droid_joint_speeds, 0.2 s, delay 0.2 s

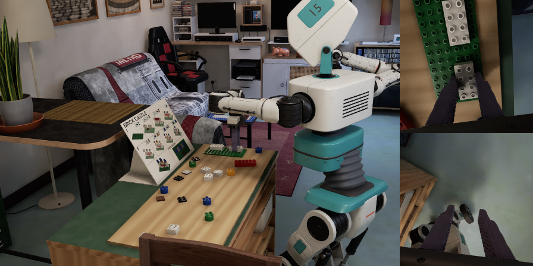R joints 131 92 -108 133 -74 108 -97, 280 -370 194, 0 0 -100, -63 -78 0, 44. L joints 89 14 -99 74 -89 81 91, 520 51 37, 0 0 -100, 51 -86 0, 30. Torso joints 328. Base. Camera -897 1406 803, 74 -59 -33, -64 -77 -4

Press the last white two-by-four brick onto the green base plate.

[0.00, 0.00, 0.00, 0.00, 0.00, 0.00, 0.00, 0.66, 0.00, 0.00, 0.00, 0.00, 0.00, 0.00, 0.00, 0.65, 0.000, 0.000, 0.000, 0.00]
